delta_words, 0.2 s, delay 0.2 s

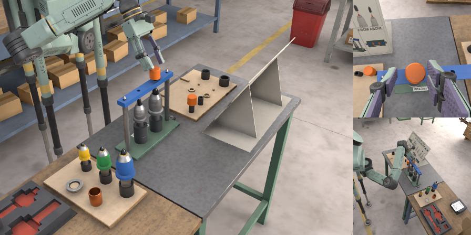R -65 554 1076, 42 83 -36, -65 0 -76, 48. Base. Camera 1633, 1 59 81, 100 -2 0

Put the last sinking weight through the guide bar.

R right 44 up 15 away 64 ccw 2
